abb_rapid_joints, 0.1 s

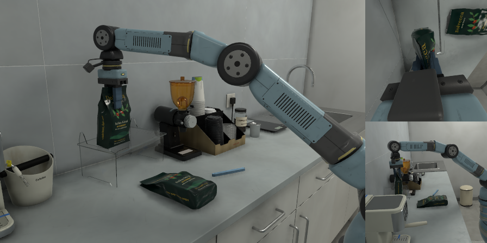R joints -17 46 11 39 -8 95 100, 933 288 270, 0 0 -100, -97 -24 0, 22. Camera 79 796 446, 69 -68 -24, -70 -71 0
MoveAbsJ [-16.7,46.3,10.8,39.0,-7.9,95.4,99.5], vmax, fine, tool0;
g_MoveTo 21.8;

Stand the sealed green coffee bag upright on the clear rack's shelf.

MoveAbsJ [-16.7,46.3,10.7,39.4,-7.9,95.0,99.5], vmax, fine, tool0;
g_MoveTo 16.3;
